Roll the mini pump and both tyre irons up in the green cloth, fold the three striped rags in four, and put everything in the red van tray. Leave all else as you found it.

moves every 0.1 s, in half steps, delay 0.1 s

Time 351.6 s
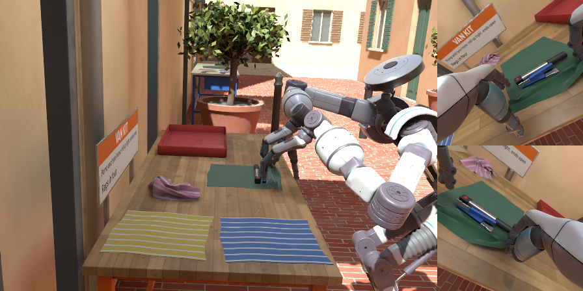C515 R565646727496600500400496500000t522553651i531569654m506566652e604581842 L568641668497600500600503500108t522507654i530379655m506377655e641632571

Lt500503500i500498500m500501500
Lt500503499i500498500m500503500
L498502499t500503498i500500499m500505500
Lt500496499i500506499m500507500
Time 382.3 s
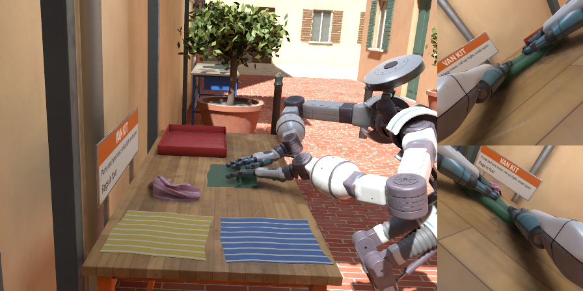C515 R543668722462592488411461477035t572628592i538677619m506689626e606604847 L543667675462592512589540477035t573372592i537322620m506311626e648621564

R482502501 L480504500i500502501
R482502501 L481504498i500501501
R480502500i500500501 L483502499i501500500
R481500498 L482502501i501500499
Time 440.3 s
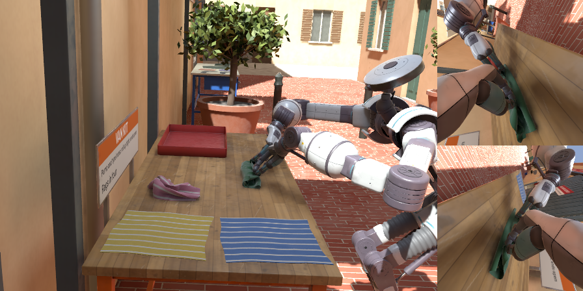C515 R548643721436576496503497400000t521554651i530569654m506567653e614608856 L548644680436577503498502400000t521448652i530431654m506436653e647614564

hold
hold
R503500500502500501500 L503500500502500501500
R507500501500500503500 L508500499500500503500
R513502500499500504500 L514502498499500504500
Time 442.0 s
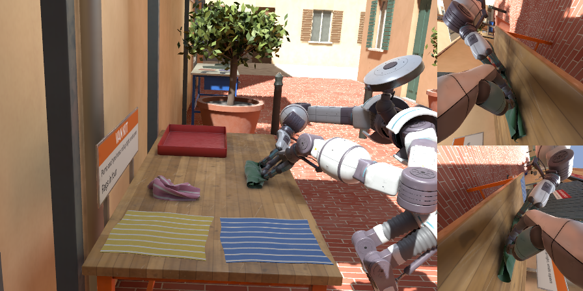C515 R557648721430571496503498400000t521554651i530569654m506567653e618614859 L557648680430571503498503400000t521448652i530431654m506436653e656614559

hold
hold
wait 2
R502500501500500503500 L501500498
R504502501e503498502 L504502498500500503500
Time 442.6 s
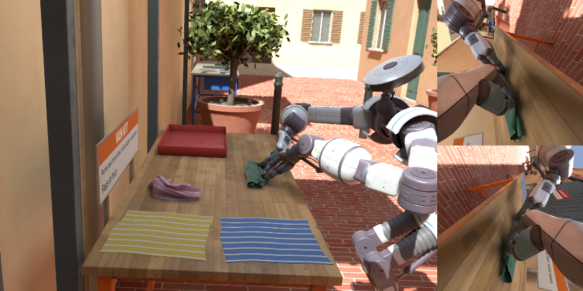C515 R557648721429571496503498400000t521554651i530569654m506567653e618614860 L557648680430571503498502400000t521448652i530431654m506436653e656613559

R507502501e503498502 L508502499
R510502500500502503500e502500501 L511502499500500503500
R510504500e502506501 L510504500500500503500
R509502502500500503500 L508504499499500504500
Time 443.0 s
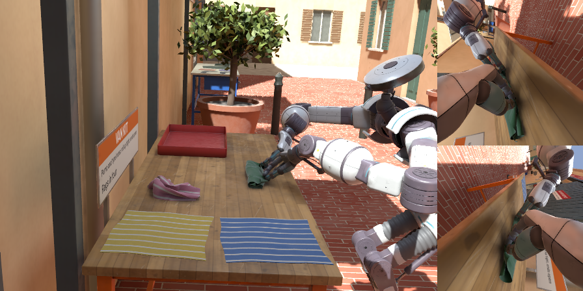C515 R559649721428569497503498400000t521554651i530569654m506567653e618614860 L559648680428569504498503400000t521448652i530431654m506436653e658613558

R507502501 L506502499
R507502501499500502500 L506500499
hold
hold
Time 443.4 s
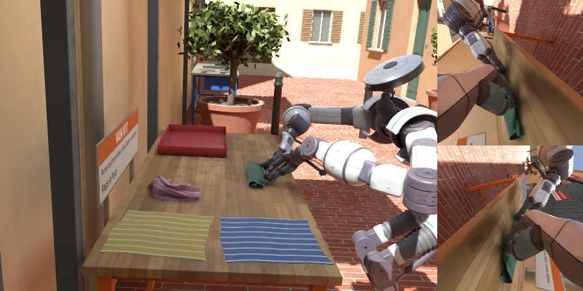C515 R560649721427568496503498400000t521554651i530569654m506567653e619615860 L560649680427568503498502400000t521448652i530431654m506436653e659613558

hold
Lt503479491
Rt502511495i499490496m501499499 Lt502487494i500511495m500500499
Rt501494500i499502499m500508501 Lt501504499i500498499m500491501
Rt501482502i500510500m500513502 Lt500516501i500489500m500485501
Rt501481503i500512501m500512502 Lt500518502i500488501m500486502
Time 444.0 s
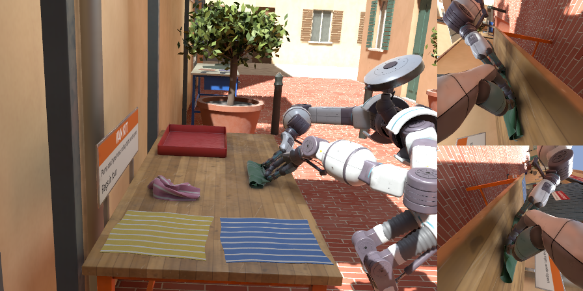C515 R560649722427568496503498400000t521551651i530571654m506572653e619615860 L560649680427568503498502400000t521449651i530430653m506430653e659613558

Ri500509501
Rm500502500 Lt500505501
Rt500499500
hold
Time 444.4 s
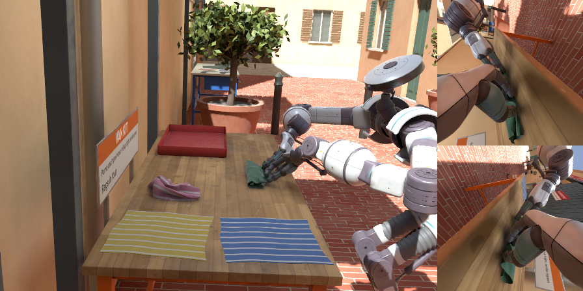C515 R560649722427568496503498400026t521535653i530581655m506581655e619615860 L560649680427568503498502400026t521466653i530419655m506419654e659613558

Ri500499500 Lt500499500
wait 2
R506496502t500499500i500501500m500501500 L507498498t500501500i500499500m500499500
R513492506500500497500t500498500i500502500m500502500 L515492497500500497500t500502500m500498500
R522486507501500496500t500496500i500504500m500504500 L522486495499500494500t500504500i500496500m500496500
R524482509501500493500t500499500i500501500m500501500 L522482495501498493500t500501500i500499500m500499500
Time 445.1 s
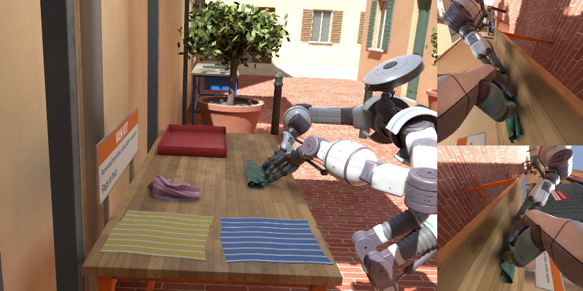C515 R562648722428569496503498400028t521534653i530582654m506582655e620614862 L562648679428569503498502400028t521466653i530418655m506418654e661612557

R514480508497506488500t500496500i500504500m500503500 L513480493504494488500t500504500i500496500m500497500
R502480507494512482500t500499500i500501500m500501500 L503480492508488483500t500501500i500499500m500499500
R498482506492516481500t500496500i500505500m500504500 L496480492510484480500t500504500i500496500m500496500
R495480506490518480500t500499500i500501500m500501500 L495480493510482480500t500501500i500499500m500499500
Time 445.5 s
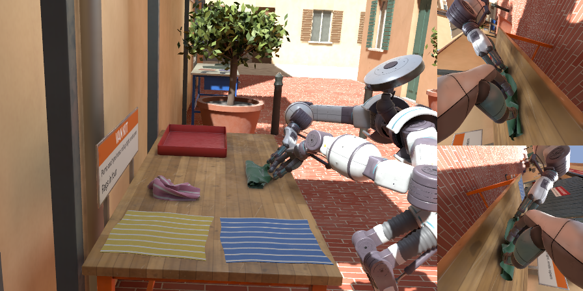C515 R565644724435576498497494400034t521531653i530585655m506585655e620611862 L565644677435576502504506400034t521469653i530415655m506415654e661610557

R495478506489520479500t500496500i500504500m500504500 L495480493510480480500t500504500i500496500m500496500
R494480508489520479500t500499500i500501500m500501500e497486500 L495480493510480480500t501501500i500499500m500499500
R492480507489520479500t500496500i500504500m500504500 L492480494512480479500t501504500i500496500m500496500
R491480508490520480500t500499500i500501500m500501500 L491478493512480479500t500501500i500499500m500499500
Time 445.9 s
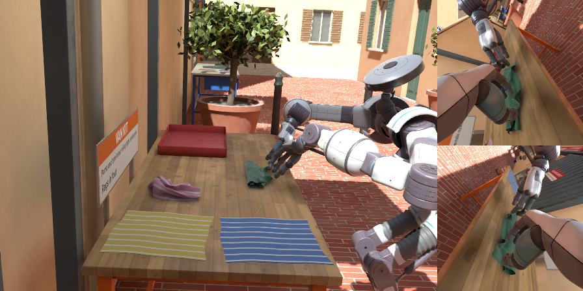C515 R564640726448585500480488403040t521528653i530589655m506588655e619608862 L565640676448585500520512403040t521472653i530412655m506412655e659609558

R488480509489518481500t500496500i500504500m500504500 L488480493510482480500t500504500i500496500m500496500
R487480507488518480500t500498500i500501500m500501500 L486480492510482480500t500502500i500499500m500499500
R484480508489520479500t500495500i500504500m500504500 L483480492512480479500t500505500i500496500m500496500
R482480506490520480500t500499500i500501500m500501500 L482482494510480480500t500501500i500499500m500499500
